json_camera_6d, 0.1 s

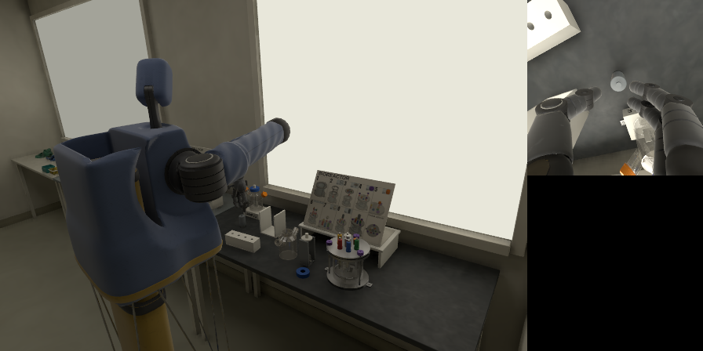R -131 183 2002, 7 95 31, -47 -25 85, 46, tips 0 -35 177, 15 33 178, -15 33 178. Base. Camera 954, -6 -94 -33
{"arm": {"position": [-0.131, 0.183, 2.002], "rotation": [-0.878, 0.207, -0.432, -0.474, -0.246, 0.845], "gripper": 0.046, "thumb": [0.000, -0.035, 0.177], "index": [0.015, 0.033, 0.178], "middle": [-0.015, 0.033, 0.178]}, "base": [0.000, 0.000, 0.000]}

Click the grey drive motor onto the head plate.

{"arm": {"position": [-0.134, 0.188, 2.008], "rotation": [-0.878, 0.211, -0.431, -0.475, -0.253, 0.843], "gripper": 0.045, "thumb": [0.000, -0.035, 0.177], "index": [0.015, 0.033, 0.178], "middle": [-0.015, 0.033, 0.178]}, "base": [0.000, 0.000, 0.000]}
